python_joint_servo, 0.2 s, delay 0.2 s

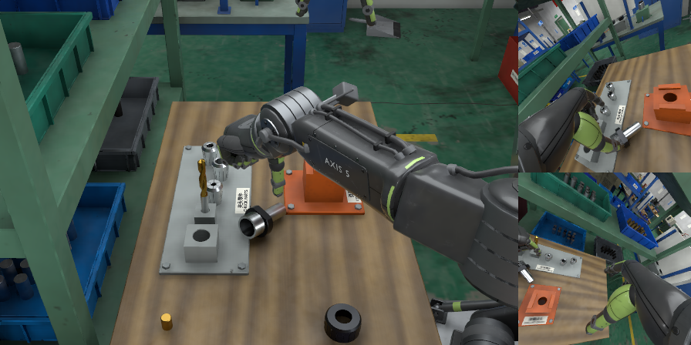R joints 120 10 -74 93 -97 105 -99, 425 40 305, 0 0 -100, 100 0 0, 96, tips 15 -12 123, 23 106 124, 6 106 125, -10 40 66, -21 39 60. L joints -31 111 32 113 114 -37 1, 463 268 130, 4 -20 -98, -86 50 -14, 52, tips 16 -1 125, 15 -93 126, 6 -44 74, -10 -40 66, -22 -39 59. Torso joints 305. Base. Camera 191 888 655, 32 -72 -62, -92 -40 0
right.servo_j([2.090, 0.172, -1.294, 1.617, -1.687, 1.829, -1.729])
right.gripper.move(0.096)
right.move_thumb(0.015, -0.012, 0.123)
right.move_index(0.023, 0.106, 0.124)
right.move_middle(0.006, 0.106, 0.125)
right.move_ring(-0.010, 0.040, 0.066)
right.move_little(-0.021, 0.039, 0.060)
left.servo_j([-0.544, 1.933, 0.562, 1.978, 1.982, -0.654, 0.020])
left.gripper.move(0.052)
left.move_thumb(0.016, -0.001, 0.125)
left.move_index(0.015, -0.093, 0.126)
left.move_middle(0.006, -0.044, 0.074)
left.move_ring(-0.010, -0.040, 0.066)
left.move_little(-0.022, -0.039, 0.059)
torso.move(0.305)
base.move(0.000, 0.000, 0.000)

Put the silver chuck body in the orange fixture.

right.servo_j([2.089, 0.175, -1.294, 1.619, -1.687, 1.829, -1.730])
right.move_little(-0.021, 0.039, 0.059)
left.servo_j([-0.585, 1.804, 0.459, 1.991, 1.866, -0.485, 0.129])
left.gripper.move(0.039)
left.move_thumb(0.016, -0.013, 0.125)
left.move_index(0.015, -0.079, 0.125)
left.move_middle(0.006, -0.044, 0.073)
left.move_ring(-0.010, -0.040, 0.065)
left.move_little(-0.021, -0.039, 0.058)
